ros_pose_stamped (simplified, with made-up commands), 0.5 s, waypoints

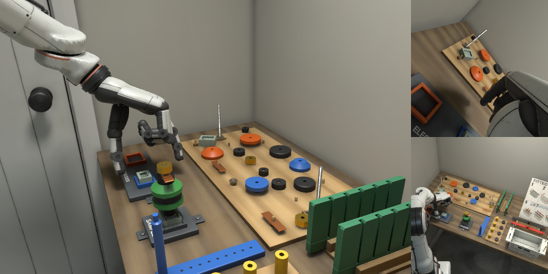R 540 -46 908, -9 -24 -97, 93 -36 0, 77, tips 22 -1 177, 22 134 179, 9 62 105, -14 57 93, -30 55 84. Camera 155 -610 1228, 65 66 -38, 69 -72 -5
pose: {position: {x: 0.5401, y: -0.0455, z: 0.9082}, orientation: {x: 0.818, y: 0.560, z: -0.107, w: 0.075}}
gripper: {position: 0.0774}
thumb: {thumb_x: 0.0219, thumb_y: -0.0009, thumb_z: 0.1766}
index: {index_x: 0.0216, index_y: 0.1337, index_z: 0.1788}
middle: {middle_x: 0.0091, middle_y: 0.0620, middle_z: 0.1054}
ring: {ring_x: -0.0139, ring_y: 0.0571, ring_z: 0.0935}
little: {little_x: -0.0304, little_y: 0.0551, little_z: 0.0843}

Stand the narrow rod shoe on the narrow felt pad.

pose: {position: {x: 0.6116, y: -0.0392, z: 0.9282}, orientation: {x: 0.719, y: 0.689, z: -0.078, w: 0.052}}
gripper: {position: 0.0466}
thumb: {thumb_x: 0.0219, thumb_y: 0.0214, thumb_z: 0.1746}
index: {index_x: 0.0216, index_y: 0.1135, index_z: 0.1781}
middle: {middle_x: 0.0091, middle_y: 0.0620, middle_z: 0.1055}
little: {little_x: -0.0301, little_y: 0.0551, little_z: 0.0845}
